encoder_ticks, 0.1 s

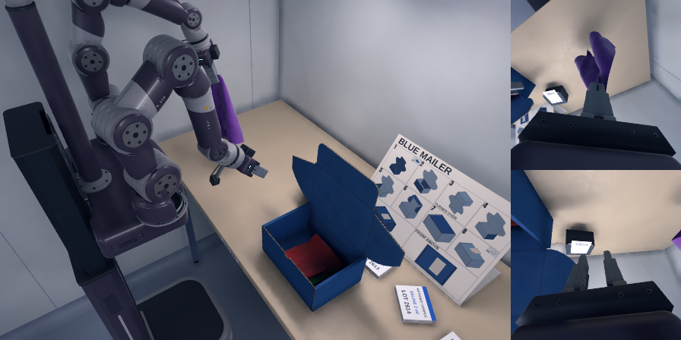R joints -12 -12 56 127 7 -33 -4, 384 -133 201, 67 8 -74, -15 99 -3, 30. L joints -2 -4 9 116 0 44 -36, 408 177 371, 26 -1 -97, 60 79 15, 2. Torso joints 809. Base. Camera -64 -870 951, 38 65 -66, 85 -53 -3
1909,1912,2682,3496,2122,1668,2000,30,2025,2007,2148,3363,2049,2550,1636,2,809,0,0,2048

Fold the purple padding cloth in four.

1878,1966,2676,3514,2105,1558,2022,30,2027,2000,2155,3362,2049,2558,1541,0,809,0,0,2048
